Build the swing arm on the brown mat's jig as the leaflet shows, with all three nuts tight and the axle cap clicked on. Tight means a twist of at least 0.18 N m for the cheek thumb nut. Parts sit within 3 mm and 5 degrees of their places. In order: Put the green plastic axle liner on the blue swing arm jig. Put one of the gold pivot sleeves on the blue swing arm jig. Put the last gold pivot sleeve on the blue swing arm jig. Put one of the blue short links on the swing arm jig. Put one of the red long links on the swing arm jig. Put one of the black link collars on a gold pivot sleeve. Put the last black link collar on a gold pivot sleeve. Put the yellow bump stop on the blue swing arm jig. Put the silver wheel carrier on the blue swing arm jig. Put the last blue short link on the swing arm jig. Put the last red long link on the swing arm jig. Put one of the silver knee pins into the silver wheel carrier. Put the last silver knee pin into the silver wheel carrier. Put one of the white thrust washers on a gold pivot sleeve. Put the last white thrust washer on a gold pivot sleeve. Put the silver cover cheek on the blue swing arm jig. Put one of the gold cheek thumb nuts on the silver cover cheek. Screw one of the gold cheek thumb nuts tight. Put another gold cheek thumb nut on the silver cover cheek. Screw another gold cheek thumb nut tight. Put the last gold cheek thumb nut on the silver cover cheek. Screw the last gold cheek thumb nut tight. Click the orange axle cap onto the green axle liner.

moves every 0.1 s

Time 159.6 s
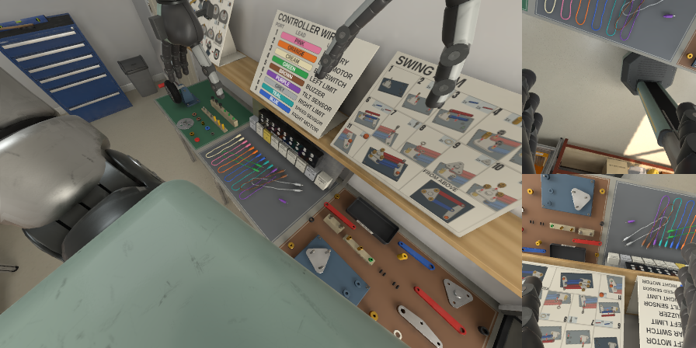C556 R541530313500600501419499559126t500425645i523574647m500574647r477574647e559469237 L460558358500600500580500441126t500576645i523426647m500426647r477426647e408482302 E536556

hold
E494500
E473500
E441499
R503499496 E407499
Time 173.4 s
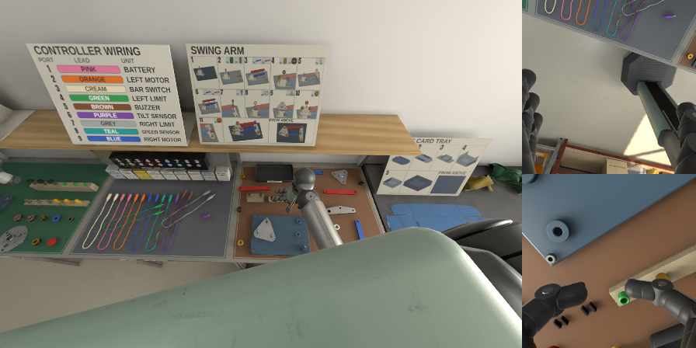C556 R539688336500600500413500550030t500473628i523600631m500521631r477600631e562636247 L379559283500600500597500523126t500576645i523426647m500426647r477426647e388482208 E487556

R504511520501511500500t500503501
R504513520501510500500t500504499i500501499m500496498r500501499
R504513519500509500500t500501500i500502498m500500499r500502498
R504512516500507500500m500500499
R503510514501506500500t500502501i500504496m500502501r500504496
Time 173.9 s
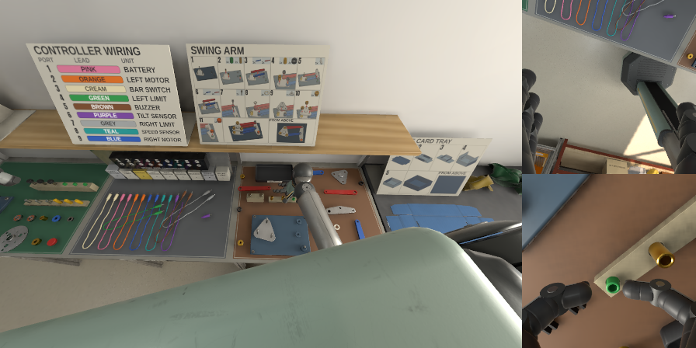C556 R541695346501600500423500564026t500476629i523600632m500519630r477600632e558636257 L379559283500600500597500523126t500576645i523426647m500426647r477426647e388482207 E487556

R502508510501504500500t500502500
R502505507501502500500
hold
R501500500500501500500
hold
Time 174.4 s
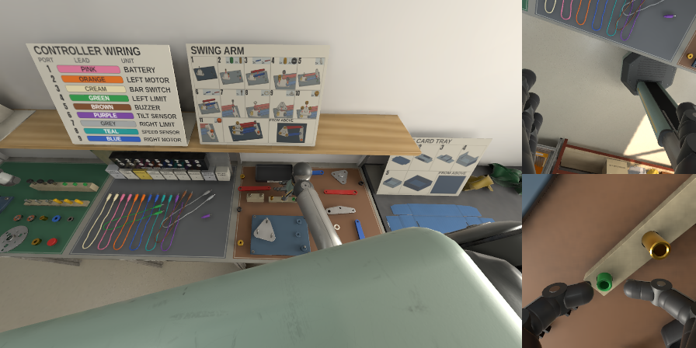C556 R541697349501600500425500567025t500478629i523600632m500520631r477600632e557635260 L379558283500600500597500523126t500576645i523426647m500426647r477426647e388482207 E487556

hold
R502502501
R502505501
R501507501
R501507500
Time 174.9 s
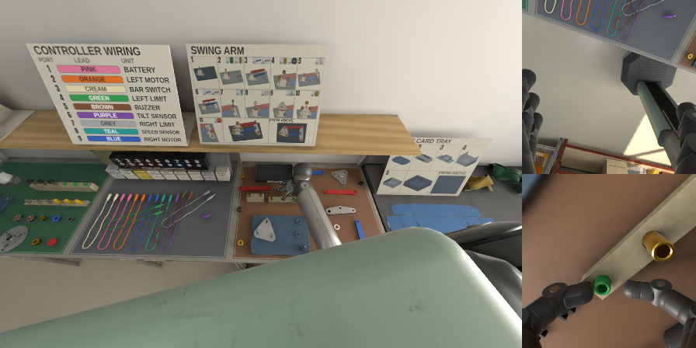C556 R541699350501600501425500567024t500478628i523600632m500520630r477600632e556635260 L379559283500600500597500523126t500576645i523426647m500426647r477426647e388482207 E487556

hold
Rt500500501
hold
hold
Rt500502501i500503497m500498501r500503497
Rt500504501m500496501
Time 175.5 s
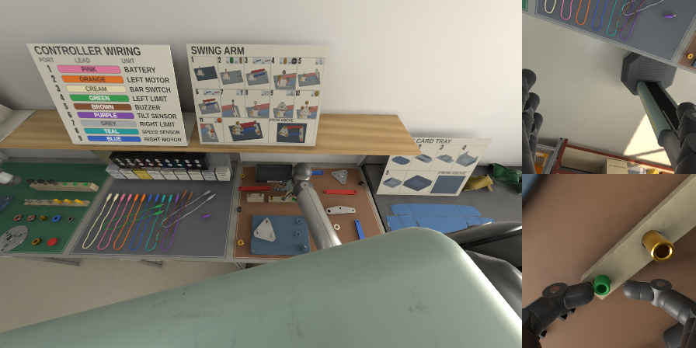C556 R541699350501600501425500567023t500478628i523600632m500519630r477600632e556635261 L379559283500600500597500523126t500576645i523426647m500426647r477426647e388482208 E487556

hold
Rt500504501i500503497m500496501r500503497
Rm500496501
Rt500500501m500496501
Rt500498501m500496501
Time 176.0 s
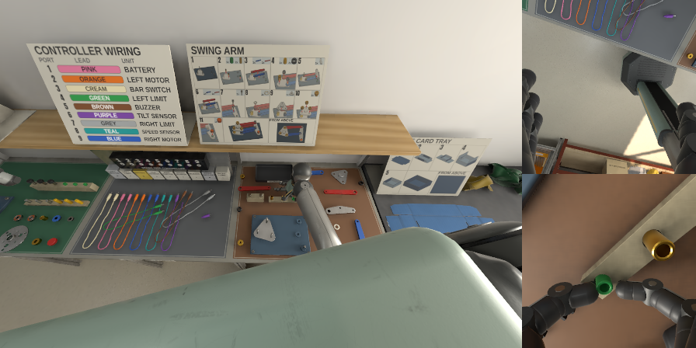C556 R541699350501600501425500567013t500482628i523599632m500513630r477599632e556635261 L379559283500600500597500523126t500576645i523426647m500426647r477426647e388482208 E487556

R501504499m500496501
Rm500496501
Rm500496501
Rm500496501
Rt500499501m500496501
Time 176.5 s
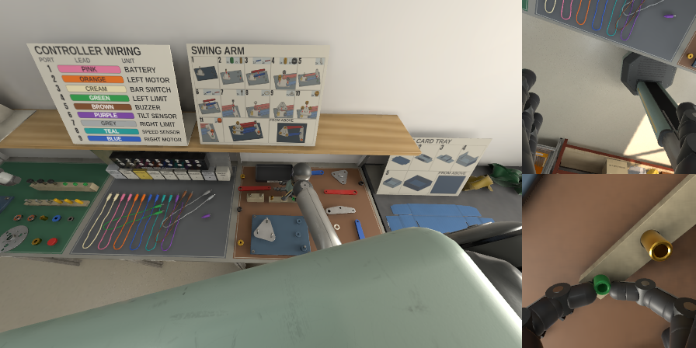C556 R541699350501600501425500567009t500480628i523599632m500507630r477599632e556635261 L379559283500600500597500523126t500576645i523426647m500426647r477426647e389482208 E487556

Rt500502500m500500501
Rt500504499i500502498m500498498r500502498
Rt500506498i500499501m500495497r500499501
Ri500495504m500494497r500495504
Rt500506499i500494504m500493497r500494504
Ri500494504r500494504
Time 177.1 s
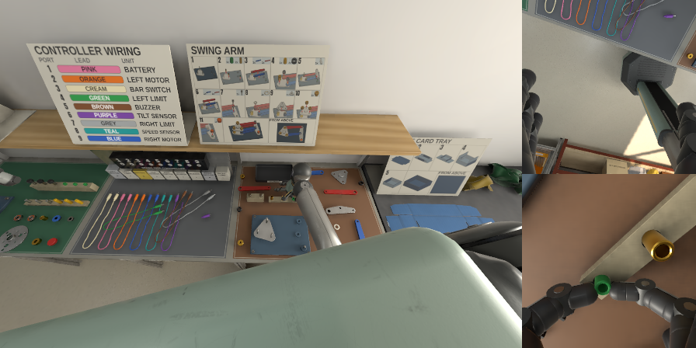C556 R541699350501600501425500567008t500482628i523593637m500508629r477593637e556635261 L379559283500600500597500523126t500576645i523426647m500426647r477426647e389482208 E487556

Ri500494504r500494504
Ri500493504r500493504
Ri500493504r500493504
R501500498i500494503r500494503
R501493498i500494503r500494503
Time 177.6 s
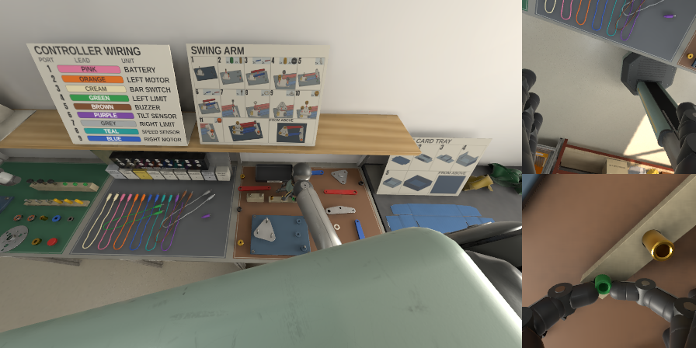C556 R541699350501600500425500567008t500482629i523584642m500508630r477584642e556635261 L379559283500600500597500523126t500576645i523426647m500426647r477426647e388482208 E487556

R501483492500501501500
R501473479501505501500t500504498i500495502m500493496r500495502
R500466467500507500500t500503498m500494497
R500462460500508500500t500504498m500493496
R501466456500503501500m500492496e525498470
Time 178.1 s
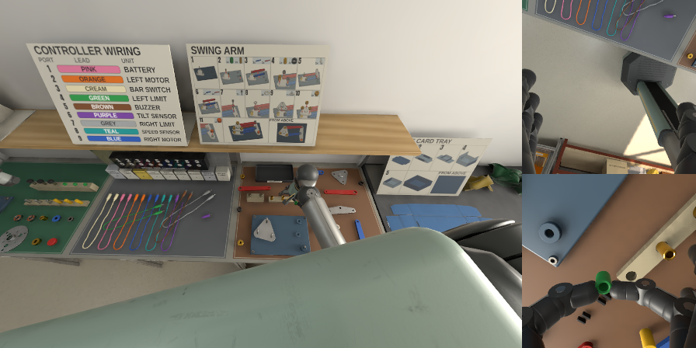C556 R541682335500600502432499574008t500482629i523578645m500508630r477578645e564636250 L379558283500600500597500523126t500576645i523426647m500426647r477426647e389482207 E487556

R503477451499492501500t500505497
R505489447498484501500
R506499445498481501500m500492495
R506507443499484501500
R507513443499492501500
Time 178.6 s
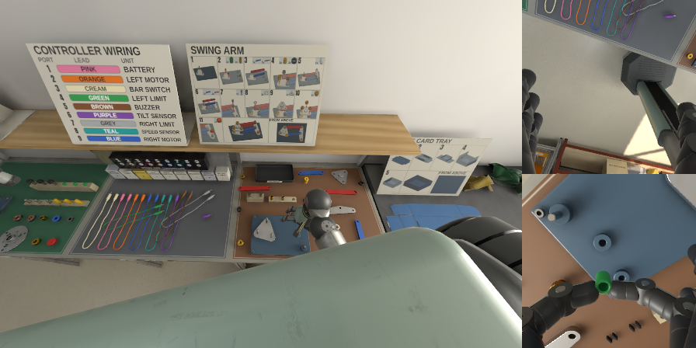C556 R543680306498600500415498553008t500482629i523578645m500508630r477578645e572630224 L379558283500600500597500523126t500576645i523426647m500426647r477426647e388482208 E487556

R506514450499498501500t500504498m500493496
R505512460t500502499i500501500m500496498r500501500
R503508474i500504498r500505498
R502503489i500506497r500507497
Ri500507497r500506497
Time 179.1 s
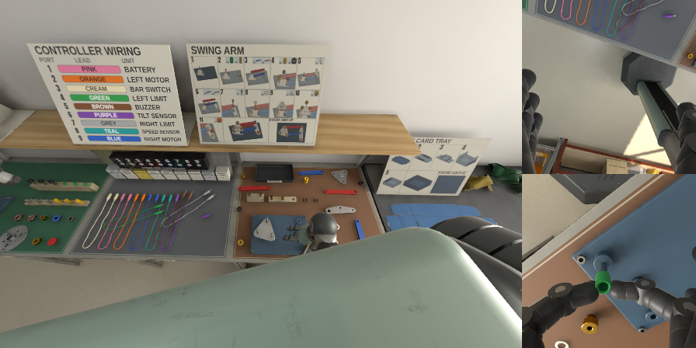C556 R545685291498600499415498553008t500482629i523582643m500508630r477583643e574622207 L379558283500600500597500523126t500576645i523426647m500426647r477426647e388482208 E487556

Ri500506497r500505497
hold
Re502501502
Re506501504
Re508501506
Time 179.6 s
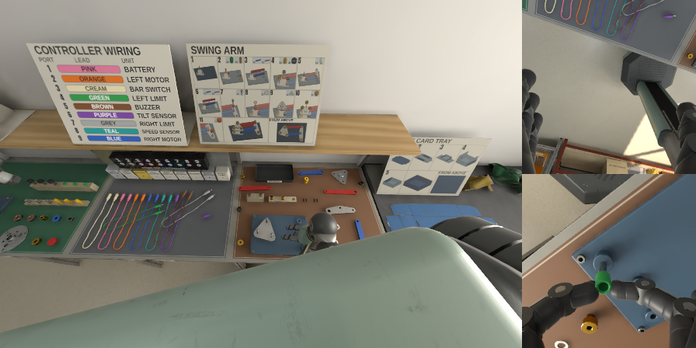C556 R545685292498600499415498553008t500482629i523587640m500508630r477587640e575622207 L379558283500600500597500523126t500576645i523426647m500426647r477426647e388482208 E487556

R501501500500499501500e503501504
R502503502500499503500e480502496
R503505501500500505500e460501489
R503506499500501504500
R502508499
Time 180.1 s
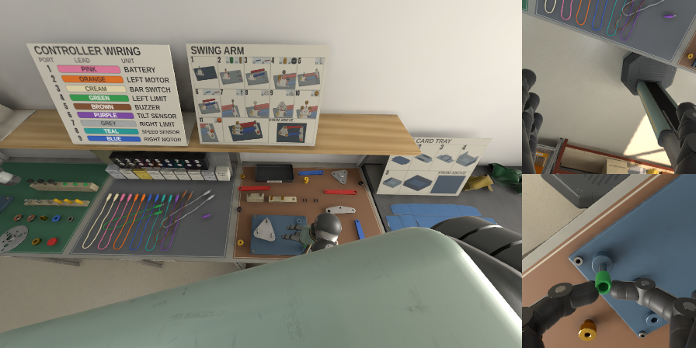C556 R546687292492600499415493553008t500482629i523587640m500508630r477587640e564622205 L379559283500600500597500523126t500576645i523426647m500426647r477426647e389482208 E487556

R502511500i500501500r500501500
R502513500
R502513500
R501510499t500503499i500500499m500496498
R501505499
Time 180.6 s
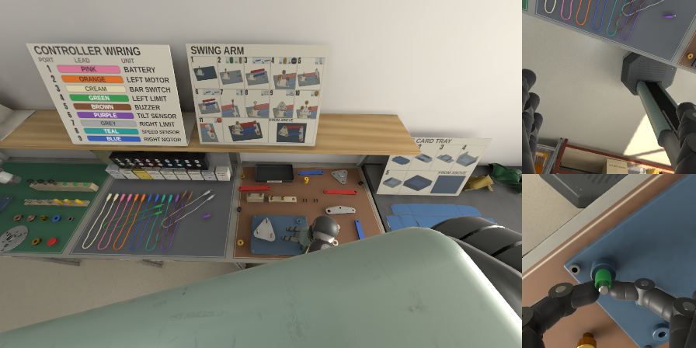C556 R546693292492600499415494553007t500483629i523588640m500507630r477588640e557623205 L379558283500600500597500523126t500576645i523426647m500426647r477426647e388482208 E487556

Ri500500499r500500499
hold
hold
Rt500502499m500497499r500501500
Rt500501500m500499500r500500501
Rt500499500m500501500r500499501
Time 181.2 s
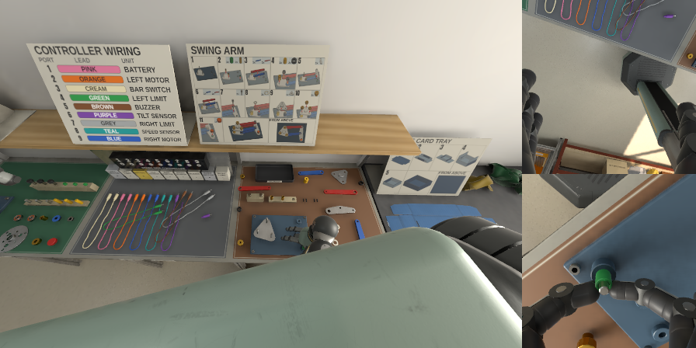C556 R546693292492600499415494553007t500483629i523588639m500507630r477589639e557623205 L379558283500600500597500523126t500576645i523426647m500426647r477426647e388482208 E487556

hold
Rt500498500m500501500
Rt500498500m500502500
Rt500496500m500504500
Rt500496500i500505497m500508500r500506496
Rt500498500i500508495r500510493
Rt500501500i500509494m500505500r500512492
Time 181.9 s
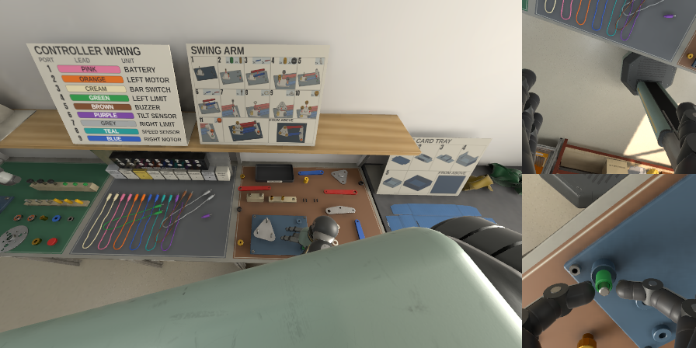C556 R546693292492600499415494553019t500478629i523592637m500515630r477592637e557623205 L379558283500600500597500523126t500576645i523426647m500426647r477426647e388482208 E487556

Rt500502500i500508494r500509493
Ri500507495r500506495
Ri500505496
Ri500503498r500502498
hold
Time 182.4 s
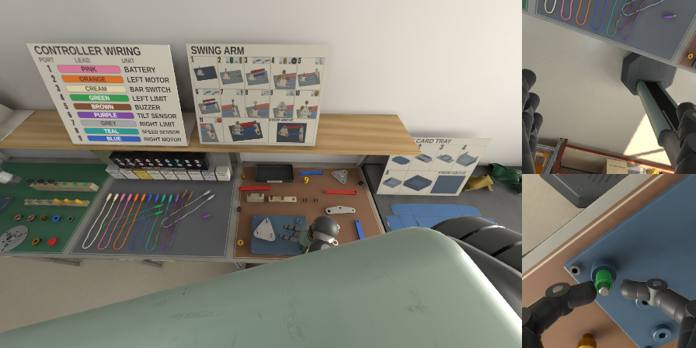C556 R546693292492600499415494553019t500480629i523601631m500517630r477602630e557623205 L379558283500600500597500523126t500576645i523426647m500426647r477426647e388482208 E487556

Ri500503498r500501499
Ri500502498
R501498499t500498500m500503500
R501490499e508500500
R499483503501498501500t500498500m500503500e520502505
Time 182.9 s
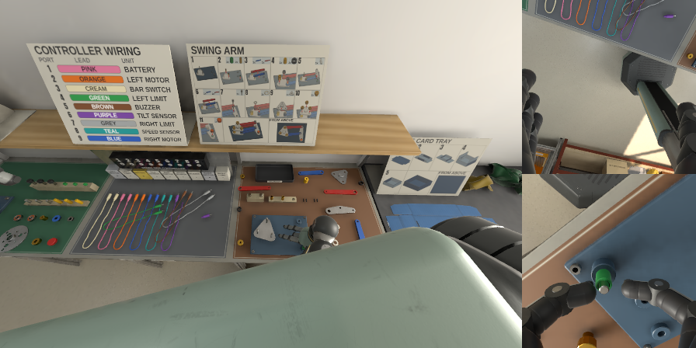C556 R546692292492600499415494553022t500479629i523603629m500519630r477602629e559622205 L379559283500600500597500523126t500576645i523426647m500426647r477426647e389482208 E487556

R490481518502493500500e531510521
R480483533502488499500e532517538
R476484542502484499500e522521550
R473485548503479499500
R473490551503472499500
